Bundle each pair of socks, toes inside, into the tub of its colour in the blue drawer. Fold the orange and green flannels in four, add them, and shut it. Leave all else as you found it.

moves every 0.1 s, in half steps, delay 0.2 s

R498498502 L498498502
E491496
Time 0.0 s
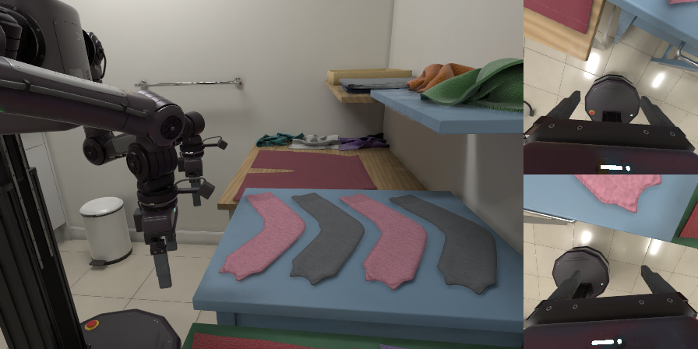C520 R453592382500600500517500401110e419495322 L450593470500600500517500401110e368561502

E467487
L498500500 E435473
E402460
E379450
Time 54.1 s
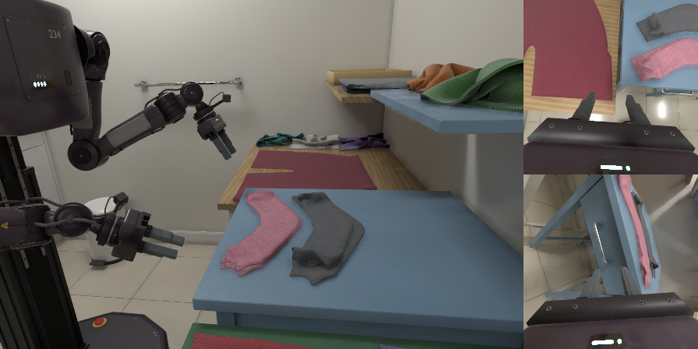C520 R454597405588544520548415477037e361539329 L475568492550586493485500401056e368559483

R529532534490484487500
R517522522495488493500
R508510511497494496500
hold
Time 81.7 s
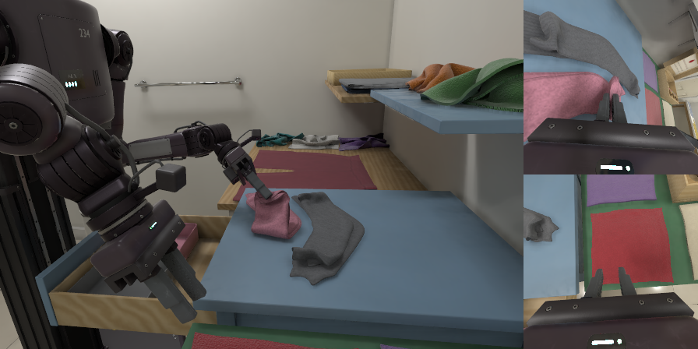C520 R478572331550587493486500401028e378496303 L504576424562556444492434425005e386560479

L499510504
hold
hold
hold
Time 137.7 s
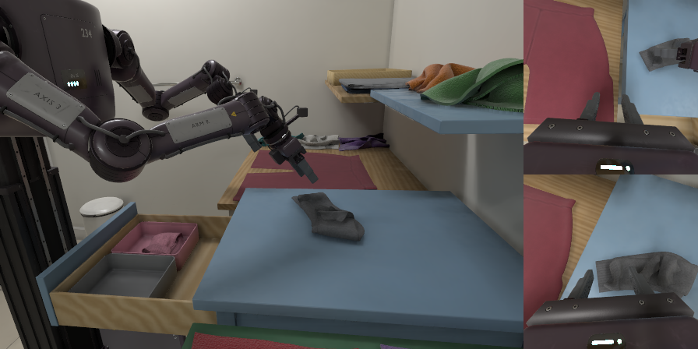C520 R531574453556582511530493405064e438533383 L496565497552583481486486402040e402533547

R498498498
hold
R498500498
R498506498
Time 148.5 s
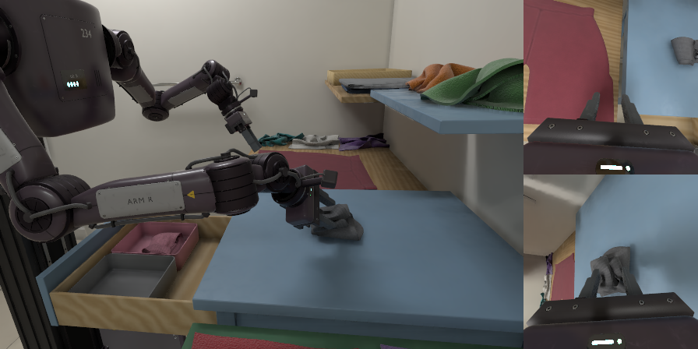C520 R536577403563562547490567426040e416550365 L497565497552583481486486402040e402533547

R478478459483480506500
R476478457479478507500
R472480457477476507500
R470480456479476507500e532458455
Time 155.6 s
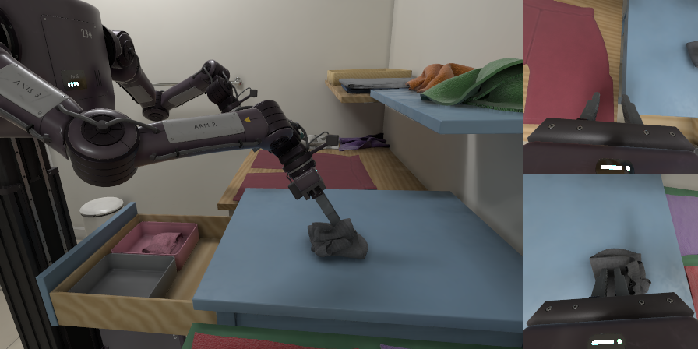C520 R539582402552582475487478403012e442527364 L496565497552583481486486402040e402533547

R502484498
R499488494
R498494488
R497498478
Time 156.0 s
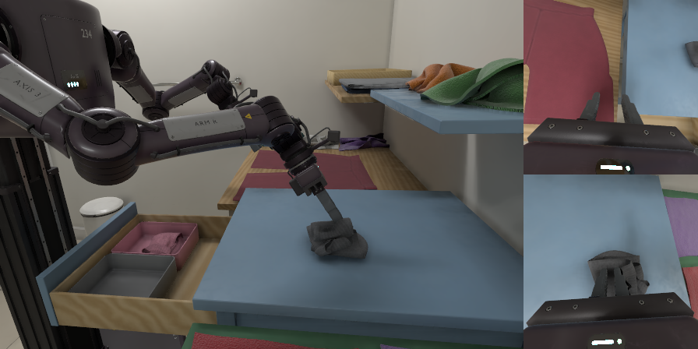C520 R540580402552582475487479403012e442527364 L496565497552583481486486402040e402533547

R496498470
R493500467
R493500467
R494500471
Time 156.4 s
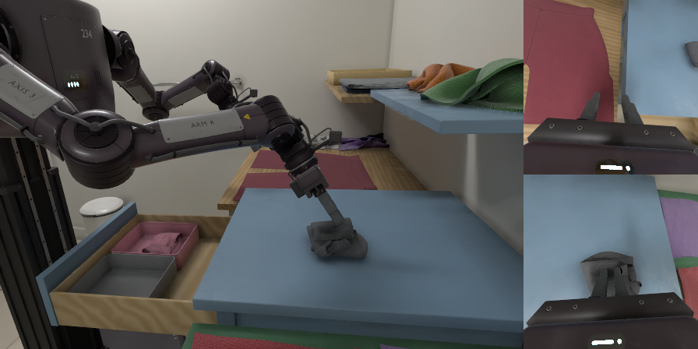C520 R539579397552582475487478403012e441527362 L496565497552583481486486402040e402533547

R494500473
R494502475
R494502473
R494502473e498494484
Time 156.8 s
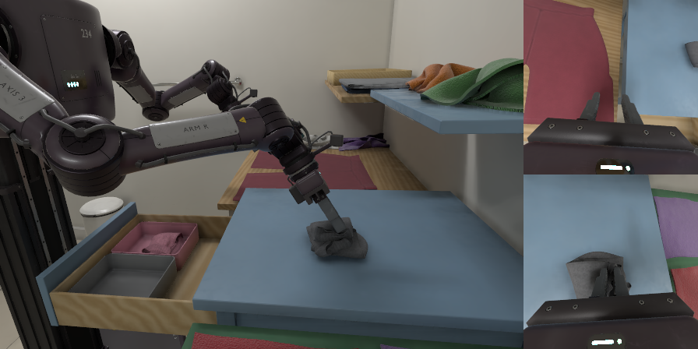C520 R538580391552582475487478403012e439528357 L496565497552583481486486402040e402533547

R494502475
R496502482
R494502489
hold
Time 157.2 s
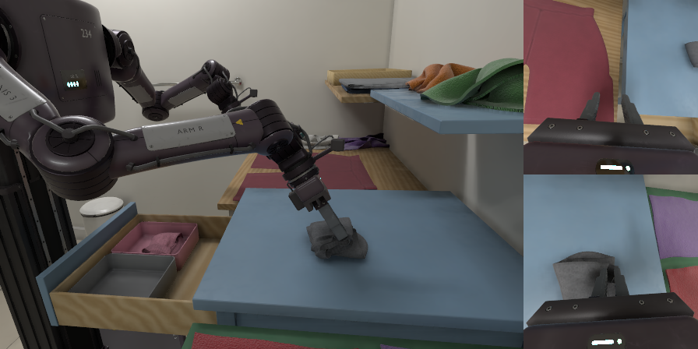C520 R538581386552582475487479403012e438528353 L496565497552583481486486402040e402533547

hold
R498498498
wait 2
R497490496502500500500
R497480494506496501500
R495470493508492503500
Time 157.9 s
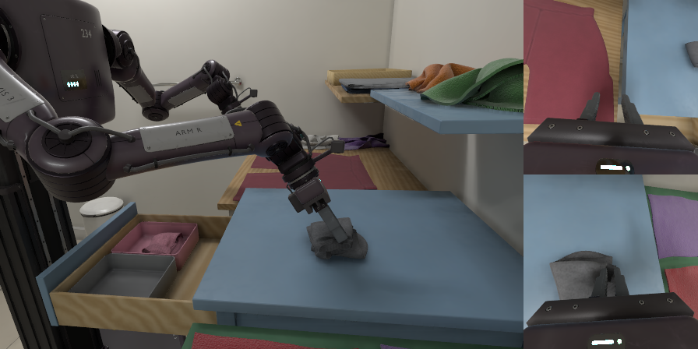C520 R538581385552582475487478403012e437528352 L496565497552583481486486402040e402533547

R493466493511488505500
R494472497511480507500
R496480503507474507500
R498488502503480504500
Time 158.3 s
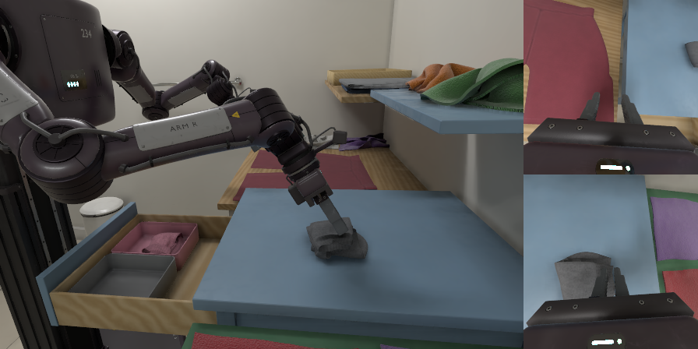C520 R537575384551584483493484402012e436528351 L496565497552583481486486402040e402533547

R498496500
hold
hold
hold
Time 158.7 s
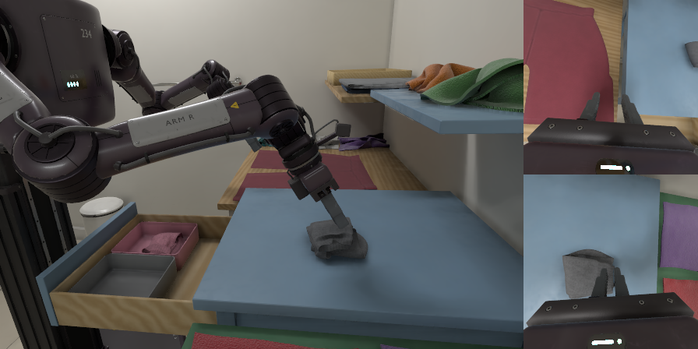C520 R537573384550586492507487401012e437527349 L497565497552583481486486402040e402533547

hold
hold
R498500498
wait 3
R497492505504486501540
R497488508507470505540
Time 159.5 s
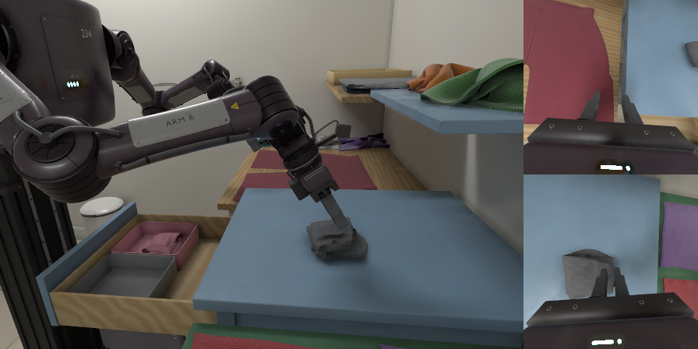C520 R537573384550586492506487401012e436527349 L496565497552583481486486402040e402533547

R497486508505464507540
R497488510505464507540
R496492513507466505540
R496492515507466505540
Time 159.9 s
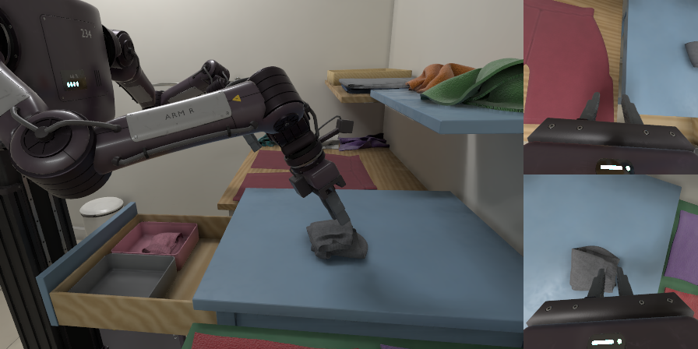C520 R537571386547588506528491404028e437525348 L496565497552583481486486402040e402533547

R496494513505466507529
R496494513505466507500
R495496511503464506500
R495498511501464504500
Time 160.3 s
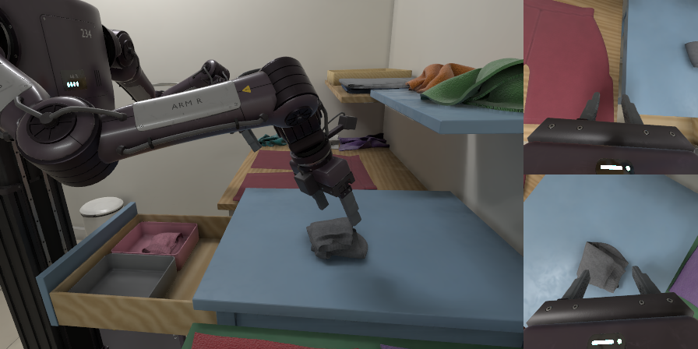C520 R536570389539590521552497415078e440521349 L496565497552583481486486402040e402533547

R495500511496466503500
R493500511494466503500
R495502511494464503500
R495502511497464505500
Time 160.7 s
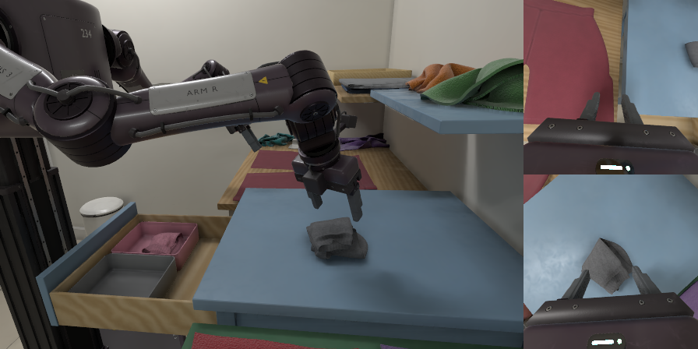C520 R536570392529591529573498432078e444515352 L497565497552583481486486402040e402533547

R497504510497466505500
R497502508494468503500
R501500506496476501500
R497500505498482500500
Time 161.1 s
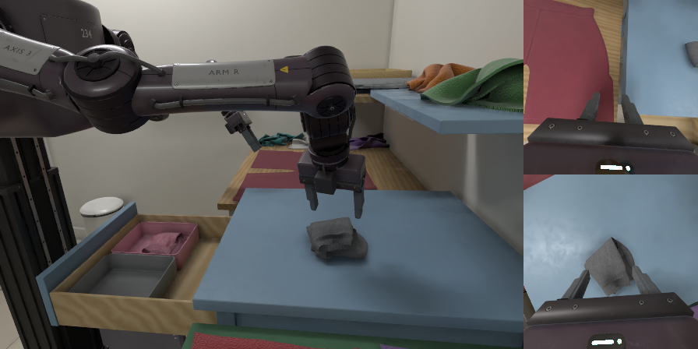C520 R536571395517593533589499455078e450506360 L497565497552583481486486402040e402533547

R493502505498486498500
R491504505498486498500e503494508
R488504500496488503500e498514488
R488504498499488504500e496516488
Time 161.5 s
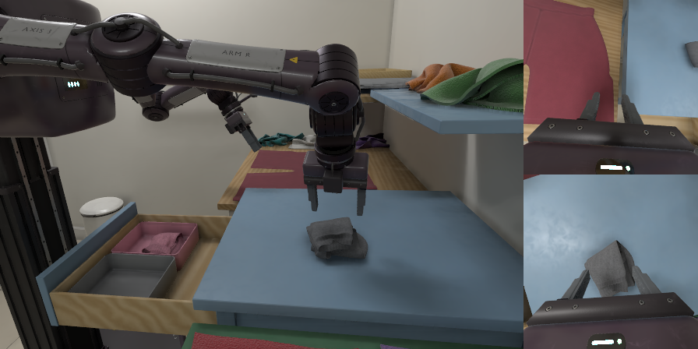C520 R537572397514593533595498468078e454495372 L496565497552583481486486402040e402533547

R490502499498490502500e497512496
Re500508498
R494496501500498500500
hold
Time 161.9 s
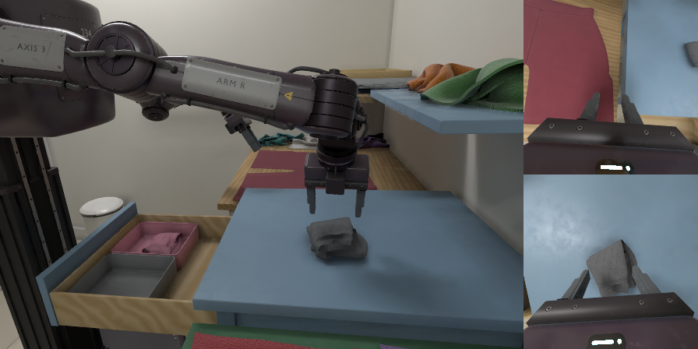C520 R536573397509594532597500476078e454498370 L497565497552583481486486402040e402533547

R494498499
hold
hold
R496496501500502498500
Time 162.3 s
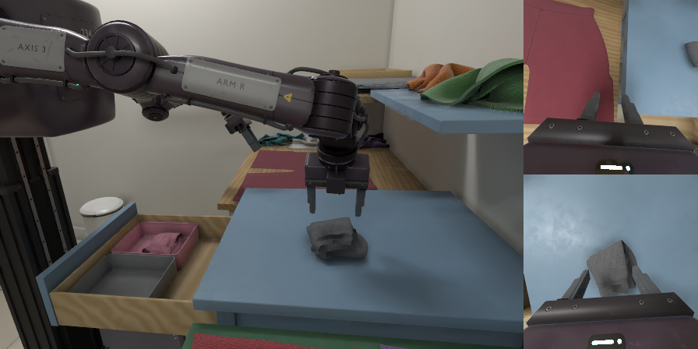C520 R536573397508594533597500476078e454498370 L496565497552583481486486402040e402533547

R500492500
R504490499499504496500
R510486503497506494500
R515482504497506492500e499496510
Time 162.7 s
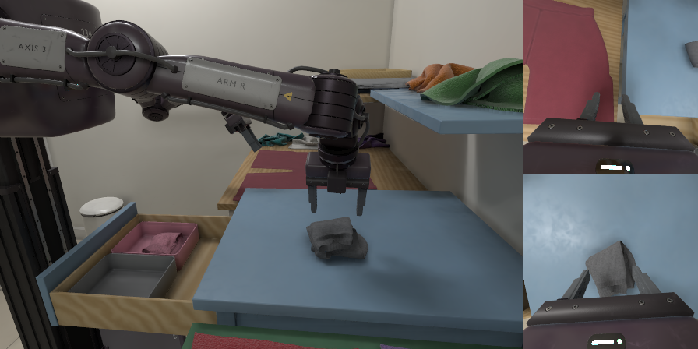C520 R537572397509594532597499475078e454498371 L497565497552583481486486402040e402533547

R519476507499508490500e502486512
R522474511498508488500e504486512
R524468513496508486500e502488514
R526464517498508486500e504486514
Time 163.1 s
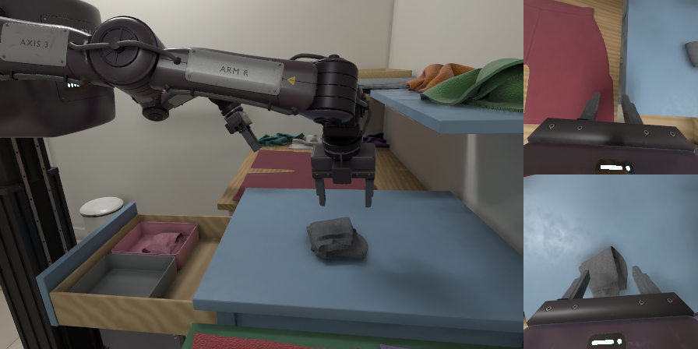C520 R542568399517594530595492470078e454497372 L497565497552583481486486402040e402533547

R527462521500508486500e502484516
R526460527500508484500e502484518
R524460531500506484500e500486518
R519460536502504486500e501482520
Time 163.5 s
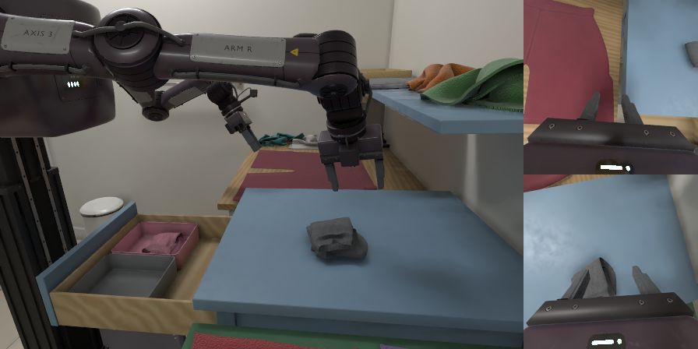C520 R550561403529592527592482464078e455494375 L497565497552583481486486402040e402533547

R515460538502502488500e501480524
R508462543503500490500e503484522
R502468544505500491500e501484520
R497478537503498494500e500486518
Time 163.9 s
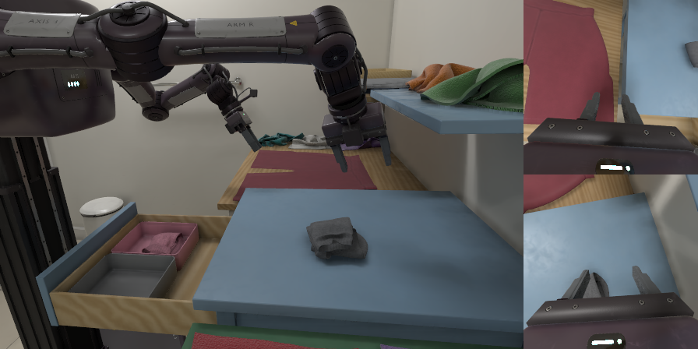C520 R555553412538588527588473462078e455490378 L497565497552583481486486402040e402533547

R493494521501496496500e502490514
R493510505502494498500e501492506
R489520491500492500500e500498500
R484526486498492502500e502504500
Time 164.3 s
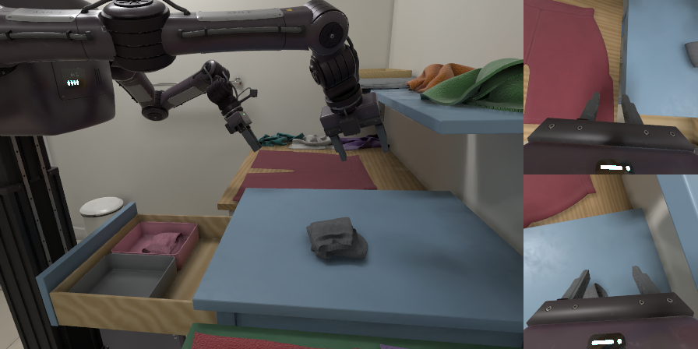C520 R556550419542586530588470463078e455488381 L496565497552583481486486402040e401533547

R479530483499492506500e500500500
R473534479497492508500e500502500
R468534474495492511500e500504500
R464534471496492515500e499502506
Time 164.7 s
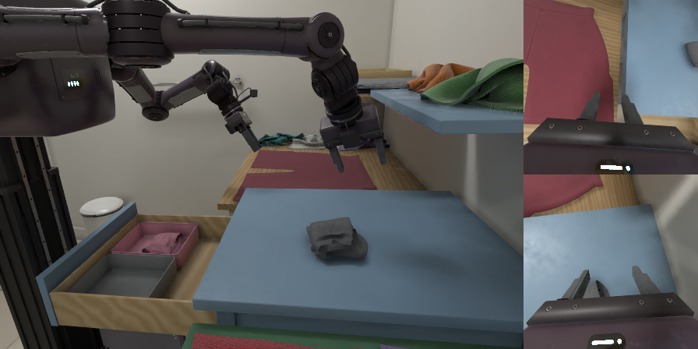C520 R554556417537588531591473469078e455487379 L496565497552583481486486402040e402533547

R463532465496494517500e499500504
R463532465496496515500e500504500
R463532463494498515500e498504498
R462528461494498517500e500502502
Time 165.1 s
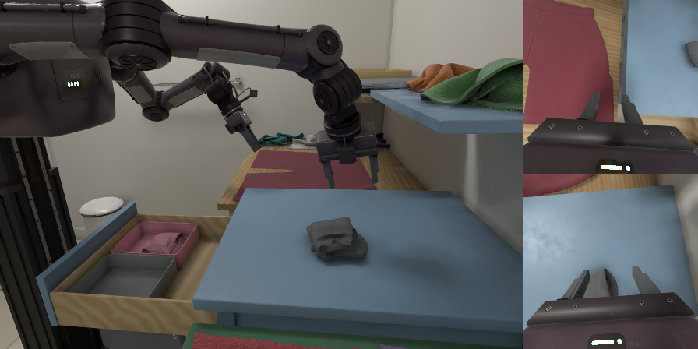C520 R548564410525592530595482475078e455487378 L497565497552583481486486402040e402533547

R465522462494498517500e501502506
R467516466496500513500e501508504
R470514470496500513500e501506506
R474512471495500511500e503502504
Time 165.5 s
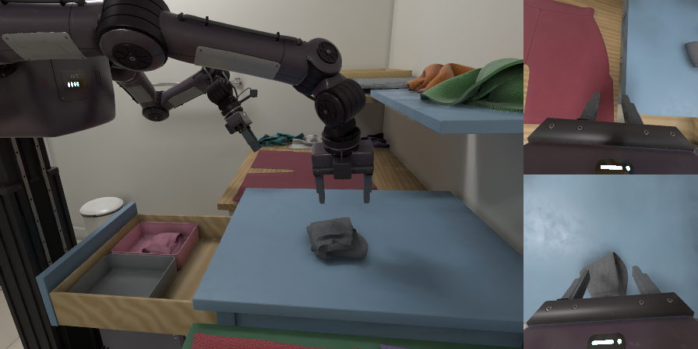C520 R541570403513596526597493476078e455487376 L496565497552583481486486402040e402533547

R479508479497500508500
R482506484
R487502492498500502500
hold
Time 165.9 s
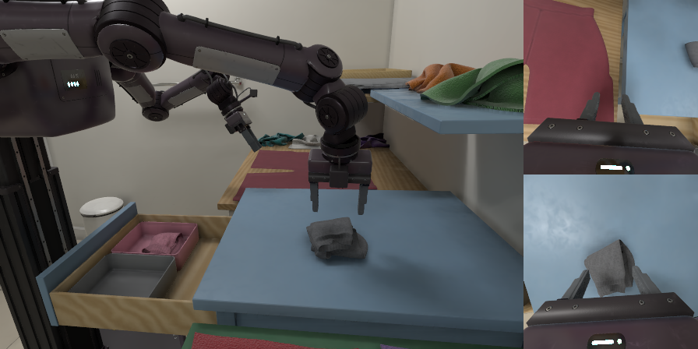C520 R537573397506597524597499476078e455487376 L496565497552583481486486402040e402533547

hold
hold
hold
hold
R492498499
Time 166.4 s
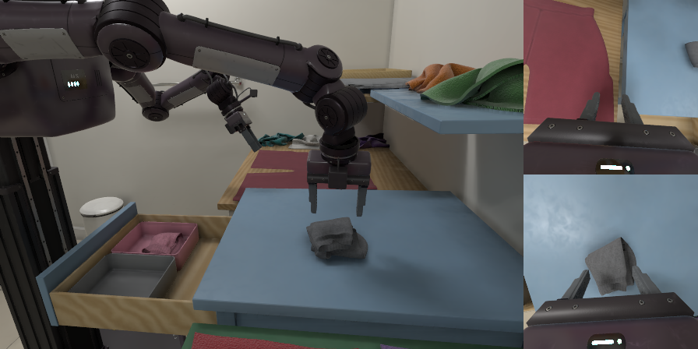C520 R537573397506597523597500476078e455487375 L496565497552583481486486402040e402533547

hold
hold
R494504497500500500494
R494514497
R494526499
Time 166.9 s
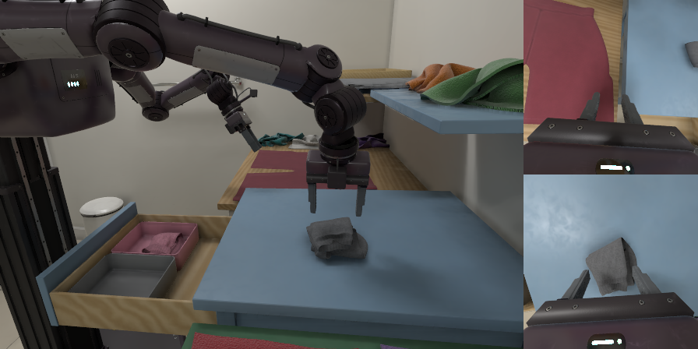C520 R537573397506597523597500476078e455486375 L496565497552583481486486402040e402533547

R496534499
R494536499
R494532497
R495528497
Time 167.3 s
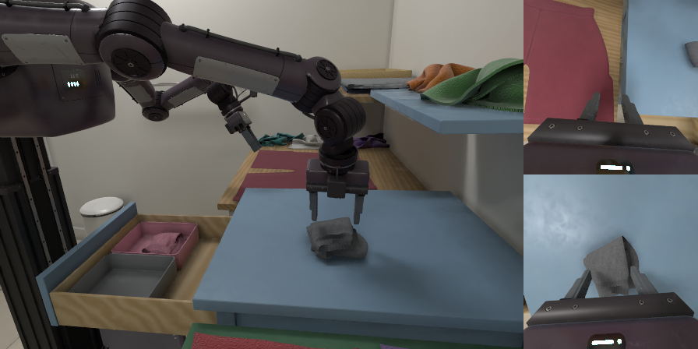C520 R536578397505597523597500476072e455491377 L496565497552583481486486402040e402533547

R496524499
R494520499500502500497
R494518499
R494514499
